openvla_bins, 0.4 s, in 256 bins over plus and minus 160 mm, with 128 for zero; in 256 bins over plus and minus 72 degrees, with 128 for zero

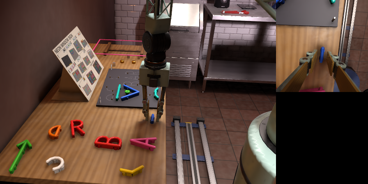R 65 102 1190, -2 88 48, 99 8 -12, 34. Base. Camera 694, 2 -88 -48

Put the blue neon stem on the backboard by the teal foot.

128 130 128 128 128 128 11 128 128 128
